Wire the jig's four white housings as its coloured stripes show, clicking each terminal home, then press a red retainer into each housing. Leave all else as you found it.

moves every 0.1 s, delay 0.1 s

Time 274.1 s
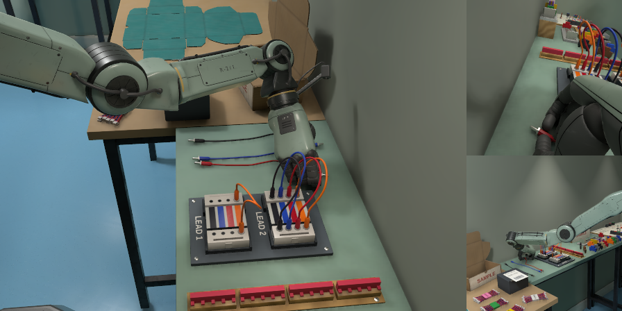C540 R544654424541591494488500401001t523542628i525570631m508552589r487549580e448589414

Ri500495500
Rt500499500i500499500
Rt500501499i500498498m500500499r500500499
Rt501502498i501497497m500500496r500500497
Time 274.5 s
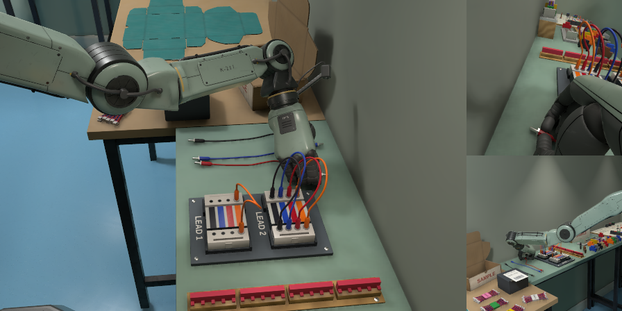C540 R544653424541591494487500401000t522543629i525566631m508552589r487549580e448589414

Rr500500496
Rt500503499m500500496
Ri500497499m500500496r500500497
R500500499m500500496r500500497
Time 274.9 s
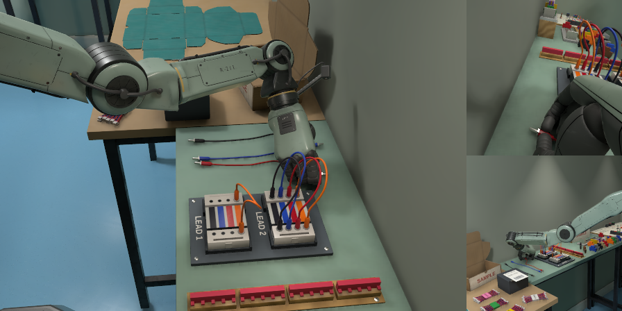C540 R544654424541591494487500401000t522543628i525566630m508553585r487549576e448589414

Rt500502500i500499501m500500496r500500497
R500501500i500499500m500500498r500501498
hold
R500501500i500498499
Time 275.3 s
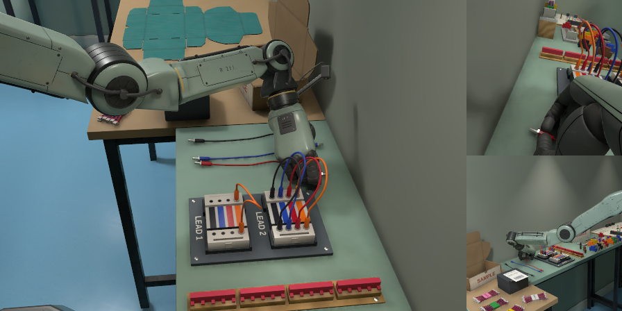C540 R544653424541591494487500401000t522544628i525566631m508553581r487549573e448589413

Rt501503499r500501499
Rm500500499r500501498
Ri501497499
hold
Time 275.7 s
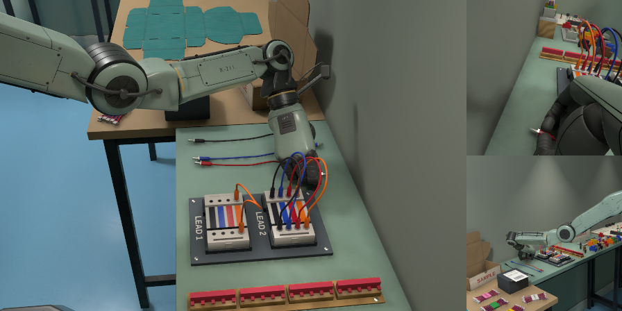C540 R544653424541591494487500401000t522544628i525566630m508553581r487550571e448589413

R500500500
R500497500i500497499r500500501
R500493500t500504499
R500489500t500503499
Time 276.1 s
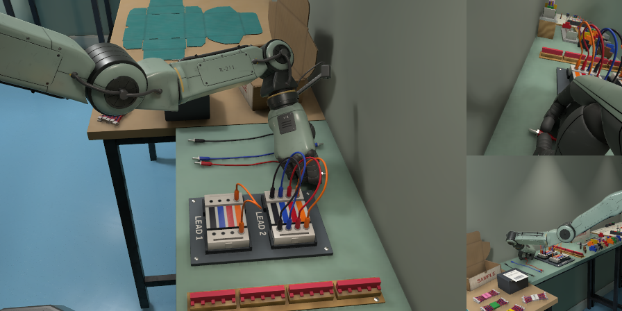C540 R543653424541591494488500401000t523544628i525565631m508553580r487551571e448590413

R500486500i500498499
R500485500t501502499m500500501r500499501
R501488500
R500492500
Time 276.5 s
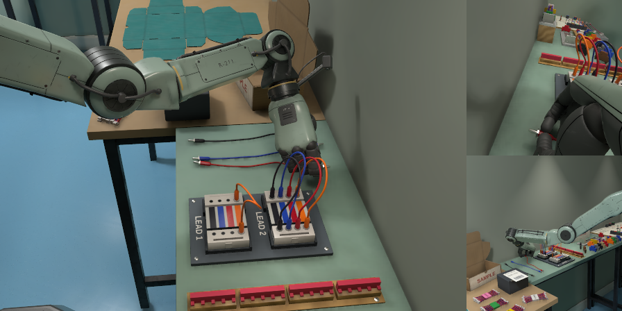C540 R544647424541591494488500401000t522544628i525565631m508553580r487550572e447591413

R500495500
hold
hold
hold
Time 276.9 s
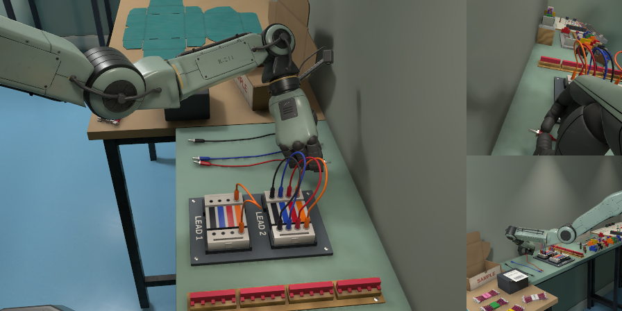C540 R544645424541591494488500401000t523544628i525565631m508553581r487550572e447591413

R497493502499496501500t501504498i501497498
R493485504497493502500m500501499r500501498
R490482505496492502500i501496498m500501498
R490481507495491502500t500505498i500495498m500501497r500501497
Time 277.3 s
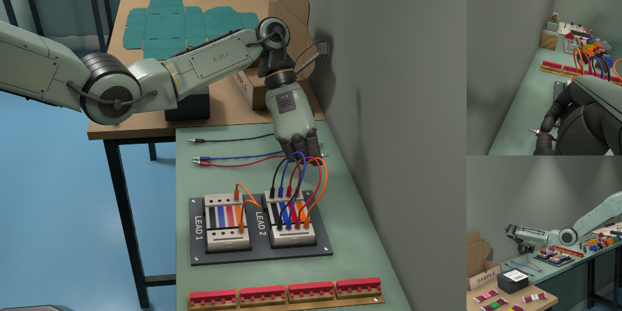C540 R541640426540592495496496400000t523544628i525565631m508553580r487550571e443595413

R488478508494488502500t501506497i501494497m500500497r500501497
R485475510493487503500t501507497
R483474511492486503500t501508496i501493496m500500498
R481473512492485503500t501509496i501492496
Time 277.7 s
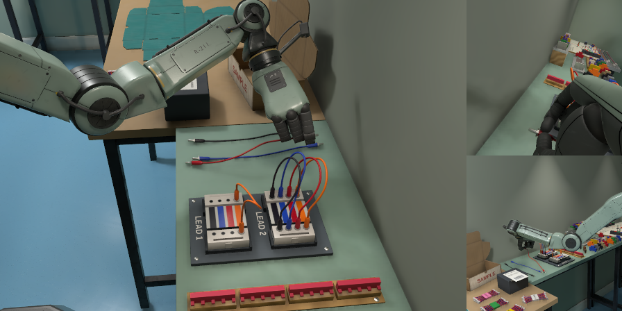C540 R534629430537593493517486402000t523544628i525565631m508553577r487551568e437601413

R480474512491484503500
R479475513491484502500
R478478514491484502500i502492495
R477480514491484502500
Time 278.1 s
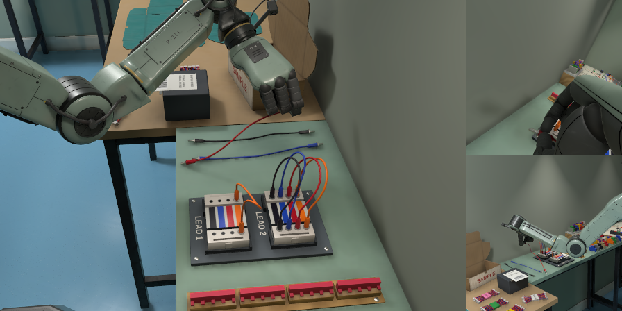C540 R526619435536593490538476411000t523545629i525565631m508554576r487551568e430605414

R478480514491484502500
R478481513491484502500
R478483512491484502500
R479484512491484502500
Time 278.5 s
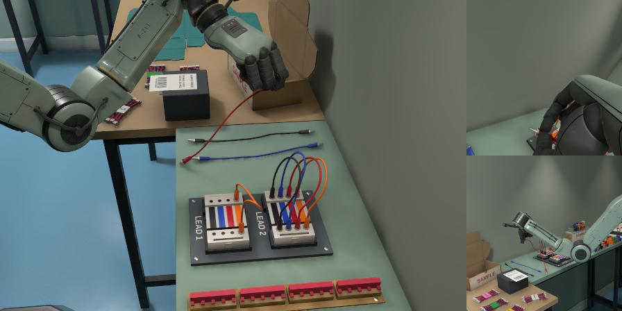C540 R516610441536592486559466427000t523545629i526565631m508554576r487551568e422610414

R481485511492484502500
R483485510492484502500
R484486509491485502500
R485486508491485501500
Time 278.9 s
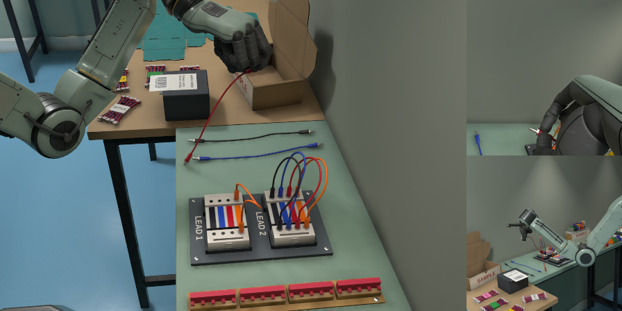C540 R507602446537591482578459452000t523545629i526565631m508554576r487551568e415614414

R487487506491484501500
R489488504491484501500
R491488503491484501500
R493489503491484501500
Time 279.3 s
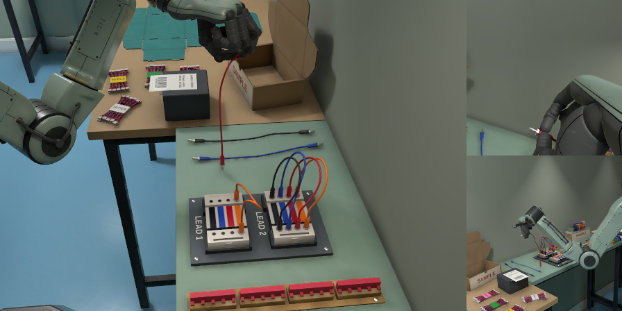C540 R502597448541589480586455476000t523545629i526565631m508554576r487551568e412616412

R494490503491485501500
R494490502491485501500
R494491500491484501500
R495492499491484500500
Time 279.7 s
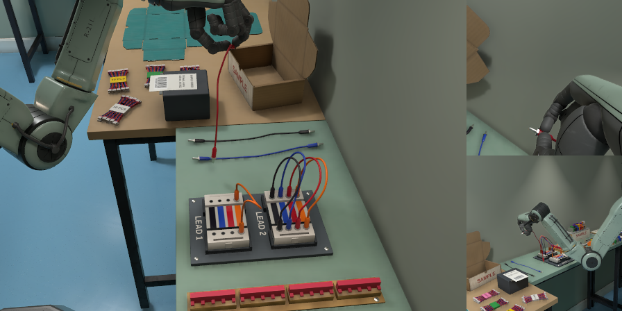C540 R499592449545587477589455504000t523545629i526565631m508554576r487551568e410618410

R496493499491484500500
R496494500491484500500
R496495499491485500500
R496496499490485500500
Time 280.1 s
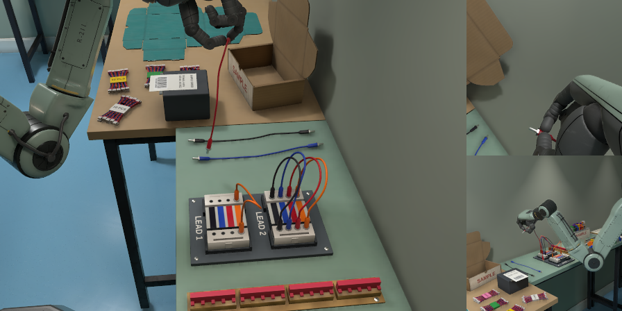C540 R497589448550583476585458532000t523545629i526565631m508554576r487551568e409619407

R495497499490484499500
R495497498491484499500
R496497498491485500500
R497498498491485499500
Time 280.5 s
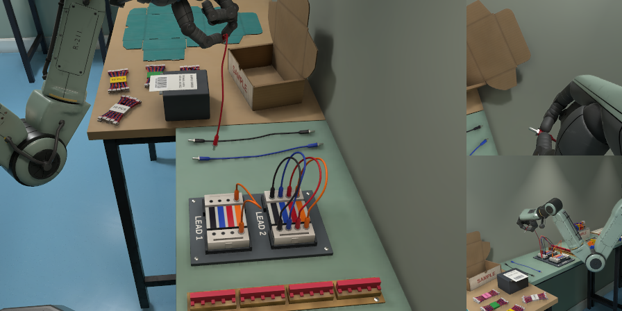C540 R495587448558578477571465560000t523545629i526565631m508554576r487551568e409621403

R496499498491484499500
R496499498490484499500
R497499497490485498500
R496500497491485498500
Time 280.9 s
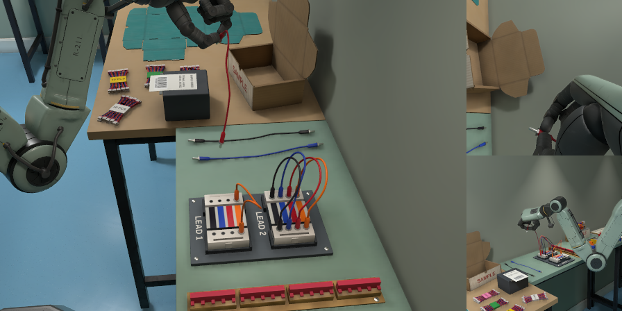C540 R494587447564574480556473578000t523545629i526565631m508554576r487551568e410622400

R496499498491484499500
R497499498491484499500
R498499497491485498500
R498500497491485498500
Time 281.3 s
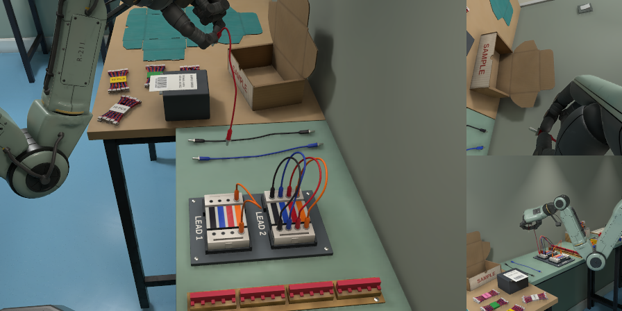C540 R493586446572569487531485594000t523545629i526565631m508554576r487551568e412622397

R497500498492486499500
R497499498493488499500
R499499498495491499500t502508496i501493496
R499500499496492499500t501505498i500496498r500501499
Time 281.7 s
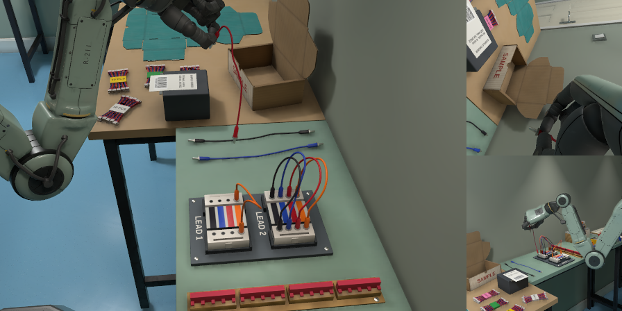C540 R492586446575566494513495599000t523545629i526565631m508554576r487551568e415621395

R499500499496494499500t501504498i500497498
R499499499497496499500r499500500
Rm500500501r500499501
R500500499
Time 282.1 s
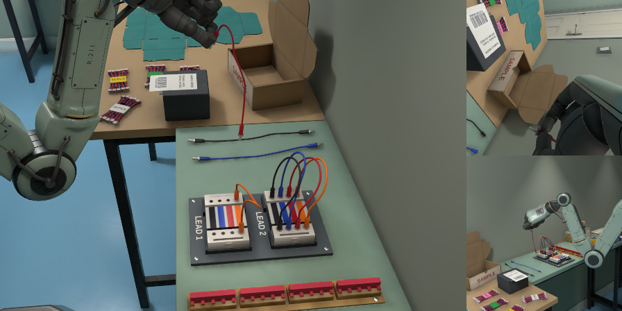C540 R492585445577564496506499600000t523545629i525565631m508554576r486552567e416621395

hold
hold
hold
hold
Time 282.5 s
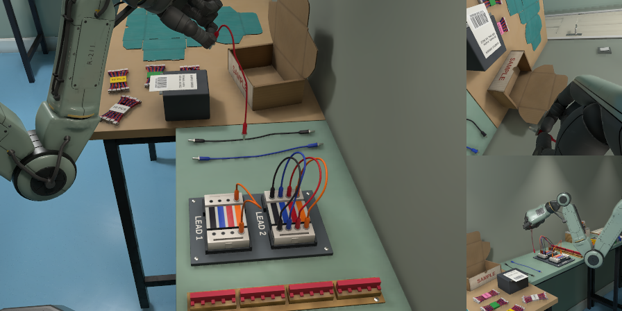C540 R492586445576564496506499600000t523545629i525565631m508554577r487551568e416621395

hold
hold
hold
hold
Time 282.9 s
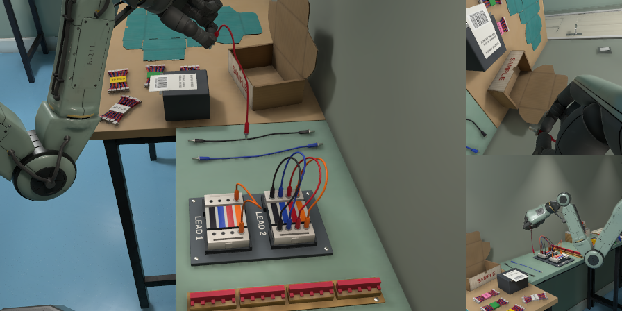C540 R492586445576564496506499600000t523545629i525565631m508554577r487551568e416621395

hold
hold
hold
hold
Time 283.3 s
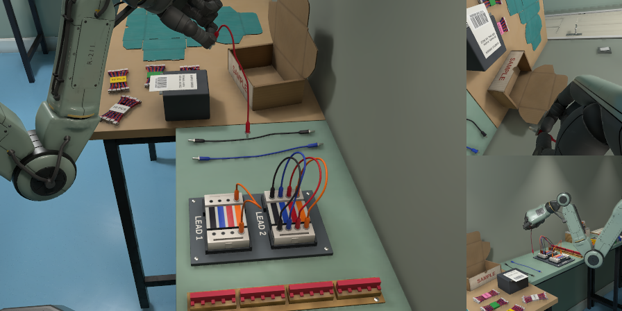C540 R492586445576564496506499600000t523545629i525565631m508554577r487551568e416621395

hold
hold
hold
hold
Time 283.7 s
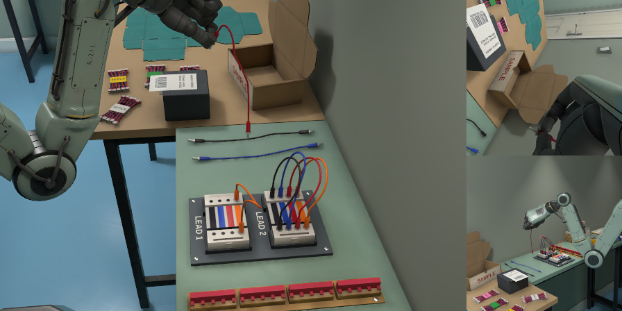C540 R492586445576564496506499600000t523545629i525565631m508554577r487551568e416621395

hold
hold
hold
R502502503
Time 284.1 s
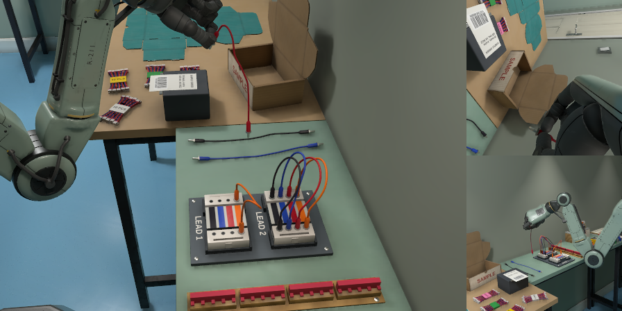C540 R492586445576564496506499600000t523545629i525565631m508554577r487551568e416621395

R504505505
R506508506
R506511507
R506514507
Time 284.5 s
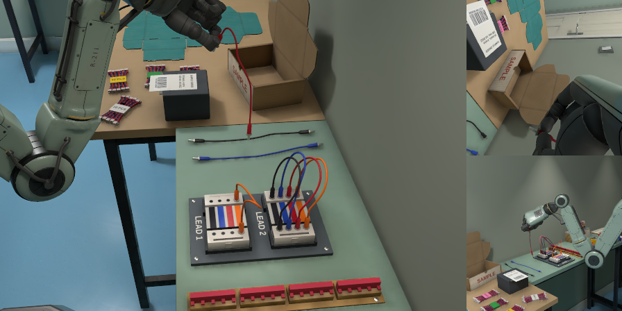C540 R494588448576565496506500600000t523545629i525565631m508554577r487551568e416621395

R505516507
R505519506500499500500
R505522506
R504523504
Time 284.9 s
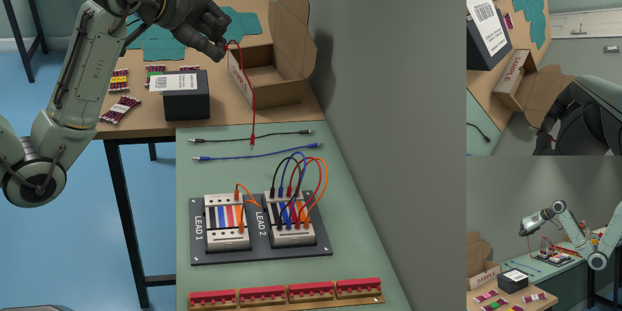C540 R497598451576565496505500600000t523545629i525565631m508554577r487551568e411624392

R501524503
R493521500500499499500
R484520497500497499500
R472522491500495499500
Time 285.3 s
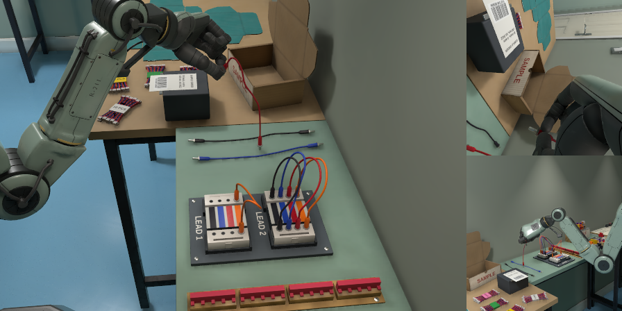C540 R495606451577564497504500600000t523545629i525565631m508554577r487551568e405626389

R463523484500494499500
R460520478501493499500
R464518472501493498500t500505497i500496498
R476518464500494498500t501506497i501495498m500500499
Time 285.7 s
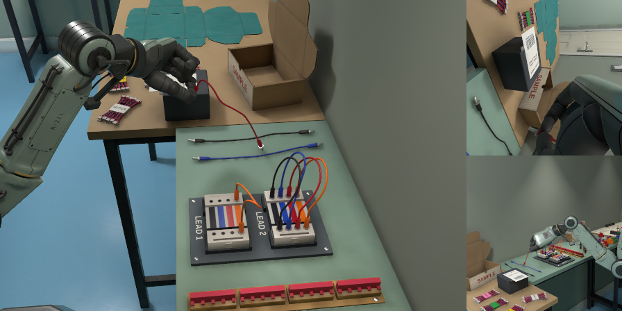C540 R477617442578562506493499600000t523545629i525565631m508554577r487551568e382632372

R490518459500495499500t501507496i501494497
R504516459500496499500t501508495i501493496
R513514461499497498500t501509495i501492496r500501499
R519513462499498498500
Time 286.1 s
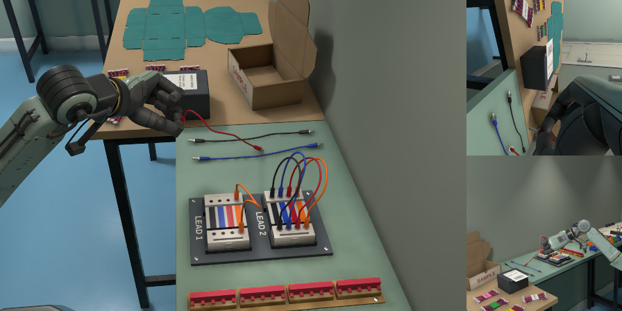C540 R477624424579560512486499599000t523545628i525565631m508554576r487551568e370632367

R524513461499498498500
R527514461499498498500
R528515463500498499500
R527515467500498499500
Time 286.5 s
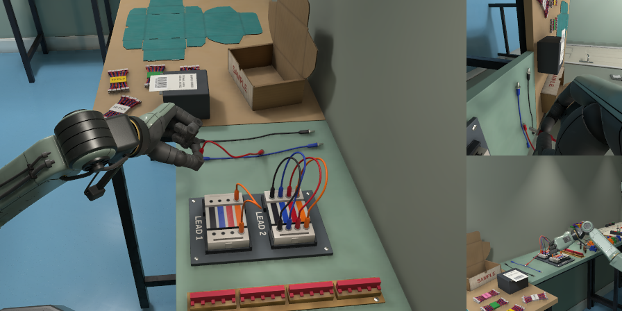C540 R487629410580558515482499598000t523545628i525565631m508554576r487552567e372632369

R525514473499499499500
R520512481499499499500
R514509489
R508505494t501506497i501494497
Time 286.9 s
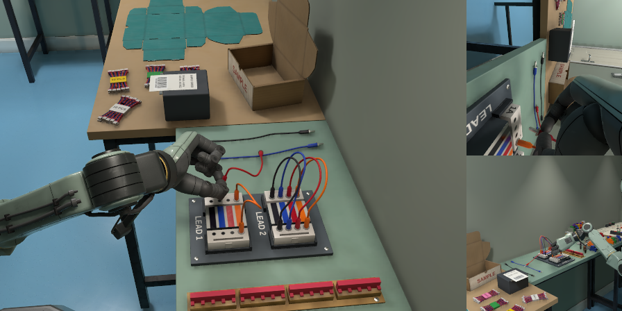C540 R498635399581556517479500598000t523545628i525565631m508554576r487552567e382632369

Rt500504498i500497498
hold
Rr500499501
Ri501496498m500500501
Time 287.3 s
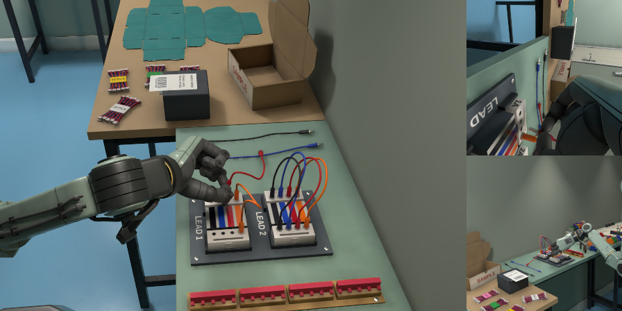C540 R498635398581557517480500598000t523545628i525565631m508554576r487552567e382632369

hold
R501501500501500497500
R501503500502500491500
R500505500502500488500
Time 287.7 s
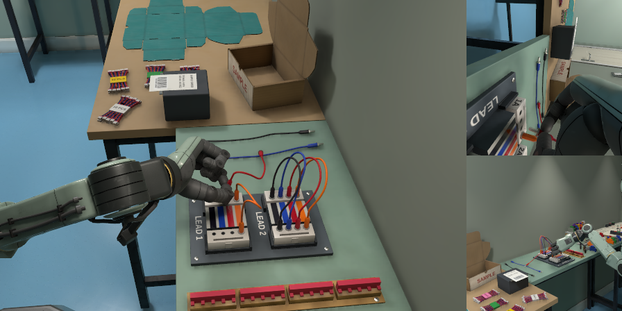C540 R499636398583553517480500598000t523545628i525565631m508554577r487551568e382632369

R500505501502500486500
R500504501502500489500
R500505500501500495500t501505498i501495498
R500505499t500504498i500496498
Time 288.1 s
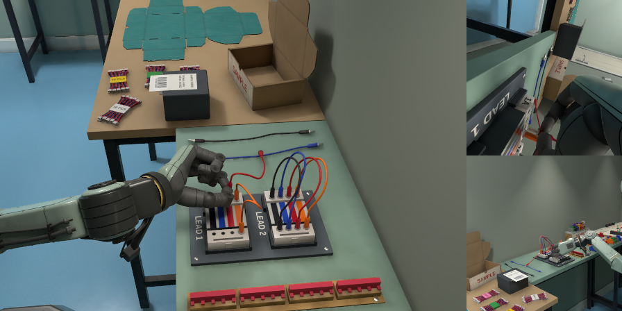C540 R499637399591538519480500598000t523545628i525565631m508554577r487551568e374632370

R500505499
R499505500
R498504500t501504498
R498503499
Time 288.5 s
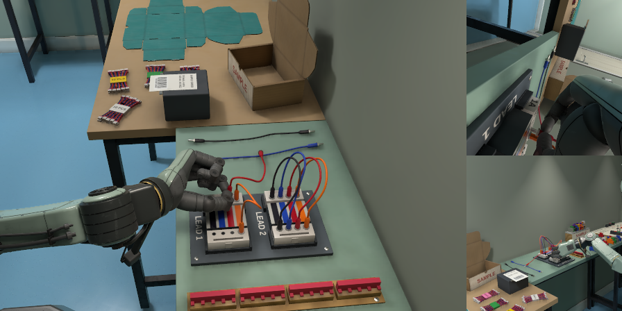C540 R499639398591538519479500598000t522545629i525565631m508554577r487551568e373632370

Ri501496498
Rt501505497i501495497
Rt501506497i501494497m500500499
Rt501507496i501493496
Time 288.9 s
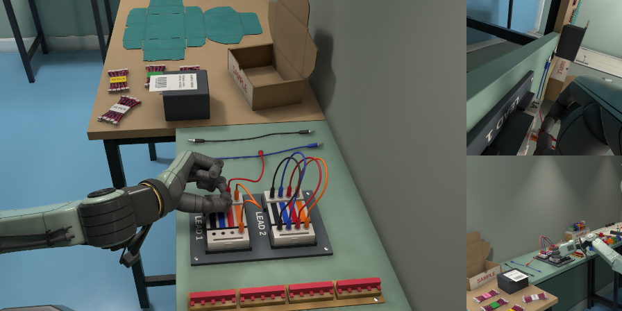C540 R498640398591538519479500598000t523545628i525565631m508554577r487551568e372632370

Rt501506497i501494497r500501499
R500501500t501508496i501493496
R500503500t502509495i502491495
R499505500
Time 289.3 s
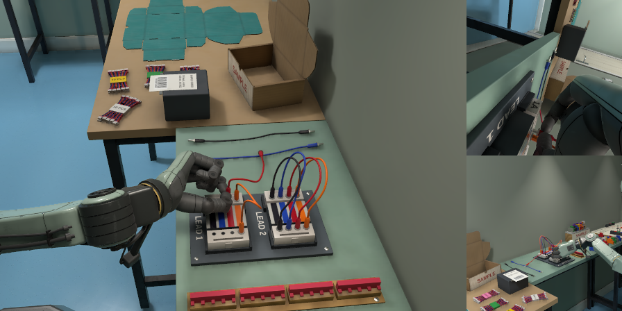C540 R498640398591538519479500598000t523545628i525565631m508554576r487552567e372632370

R499507500t502510495i502490495
R500509500500500500500t502512493i502488493
R500510500t502514492i502486491
R500511500t502516491i503485491
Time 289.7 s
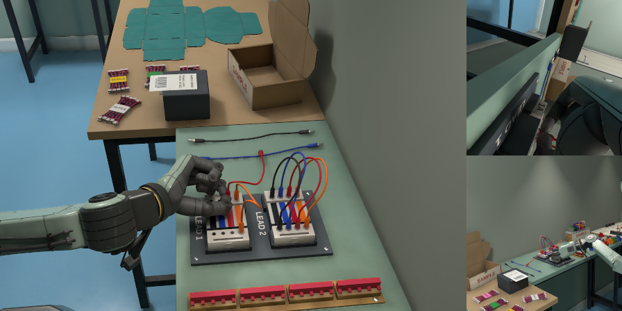C540 R498642398591537519480500598000t522545628i525565631m508554576r487552567e371632370

R500514500t503518490i504483489
R499518499t502519489i503481487
R500519500i504481487
R500518500
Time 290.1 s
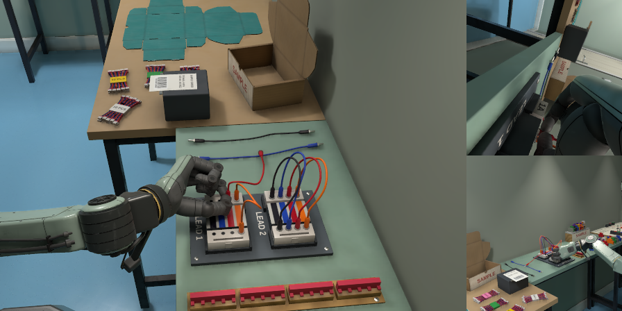C540 R498642398591536519480500598000t522545628i525565631m508554576r487552567e371632370

R500513500
R500509500
R500506500
R499505500
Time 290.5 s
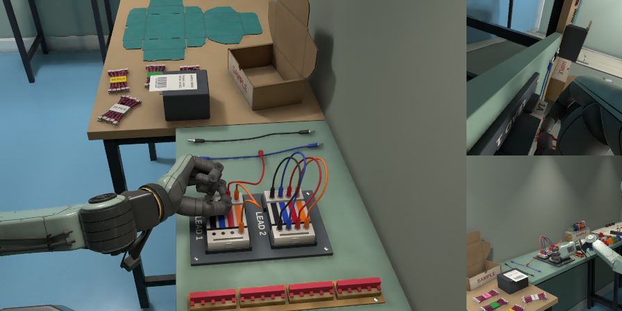C540 R498642398591537519480500598000t522545628i525565631m508554576r487552567e372632370

R499504500500500500500
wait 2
R500503500t501511494i502489493
R500502500t500501500i500499500
R500501500t500499500i500501500
R499501500
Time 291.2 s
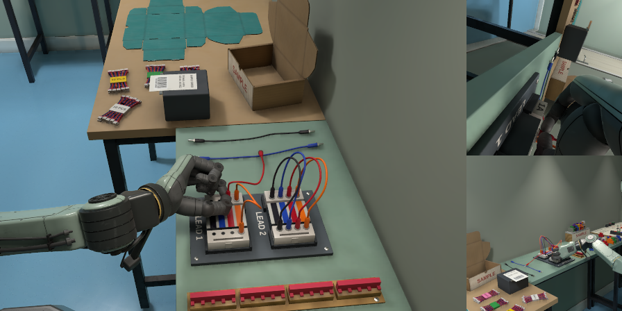C540 R498642398591537519480500598000t522545629i525565631m508554576r487552567e371632370

R494497499500501502500t500498500i500501500
R488491498501503504500i500501500
R484483499502506507500t500495500i499505500m500500501r500500501
R484479501503509511500t500493500i499508499m500499506r500498505
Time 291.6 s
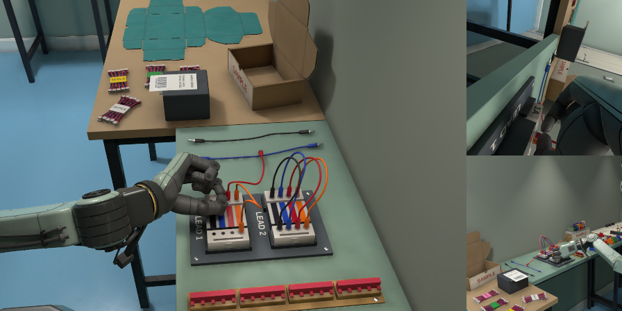C540 R495639397590541516483498599000t522543629i525567631m508554576r487552567e367631371

R491485505505511513500t500495500m500500507r500499506
R500492510506512512500t500498500m500500507r500499506
R505496513506512511500m499500507r500499506
R507497514507513511500m499499506r500498505
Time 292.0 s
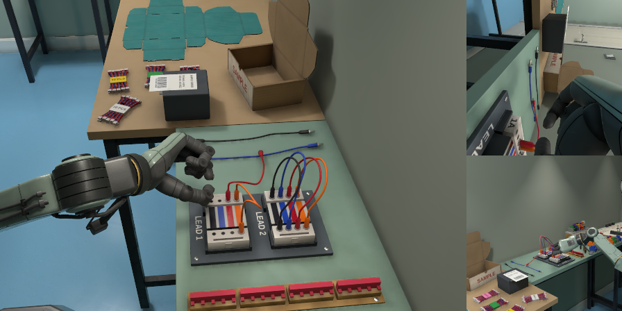C540 R491634399583555506499490600007t522538629i524574630m508553583r487551573e367631370

R507499515508513511500r500498505
R508500515508513510500m500500502
R509500515508513510500
R509501516508513510500m500500501
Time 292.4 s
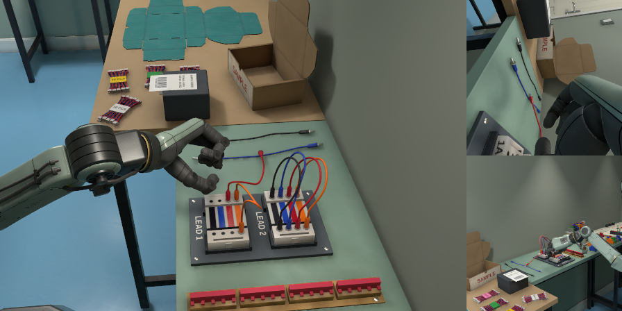C540 R494634405573568497522481596006t522538629i524575631m508552588r487548579e371632369

R509501516508514509500m500500501
R509500515508514509500
R510499515508514509500
R510500515508514509500
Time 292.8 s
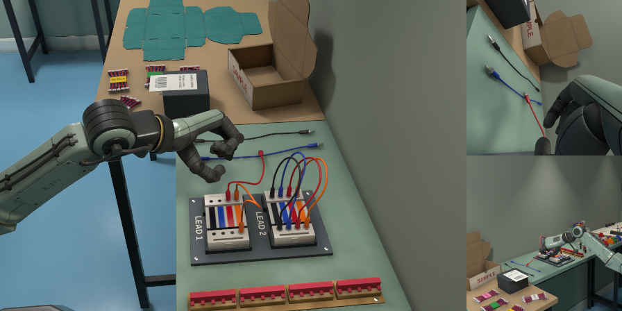C540 R498635412561579491544475586006t522538629i524575631m508552589r487548579e378632369

R510500515508514509500
R510500514507514509500
R510501514506514509500
R511500515506515509500
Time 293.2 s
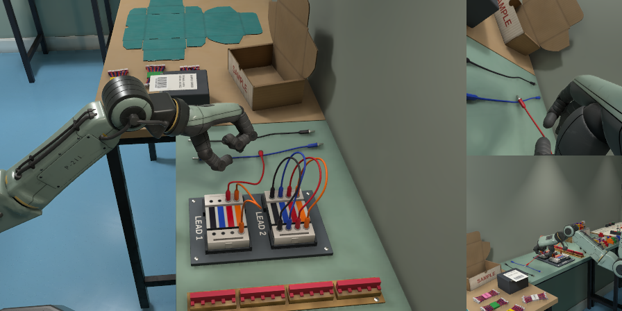C540 R502635419546588489566474571006t522538629i524575631m508552589r487548579e388631373

R511501515506515509500
R511501514506515509500
R512501513506515509500
R512501513506515508500
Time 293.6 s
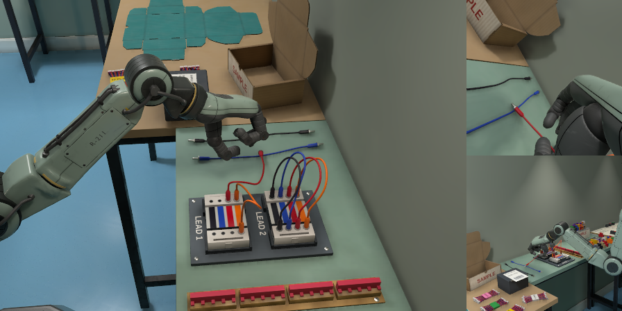C540 R506636425530595489583479551006t522538629i524575631m508552589r487548579e398629379

R511502513506515508500
R511503513507515508500
R511505512507515508500
R509508510506515508500
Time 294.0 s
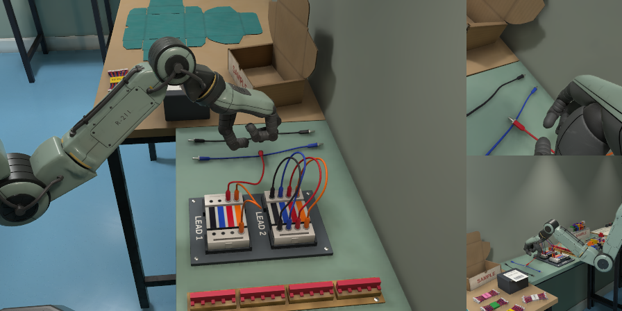C540 R511638431515599493595487528006t522538629i524575631m508552589r487548579e408626386

R508511508506515507500
R506513506505514506500
R503511503504510505500
R502508501502506503500
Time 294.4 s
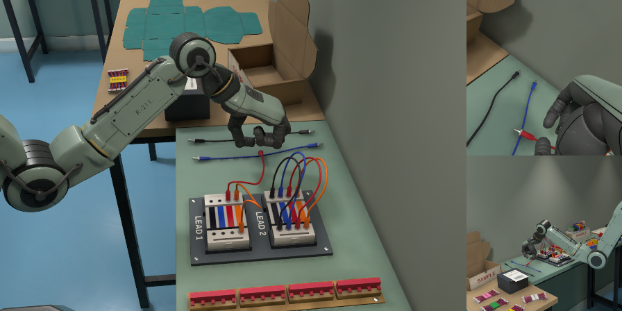C540 R514643435503600500600497504006t522538629i524575631m508552589r487548579e415623391

hold
R500501500
hold
hold
R501504503
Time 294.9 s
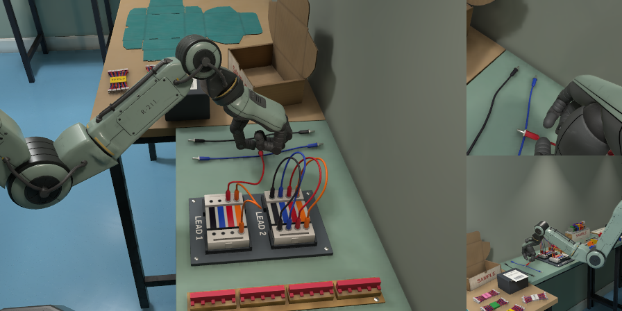C540 R514645436500600501600500499006t522538629i524575631m508552589r487548579e416622391

R501508507501500500500
R502510509
R502510508
R501509503
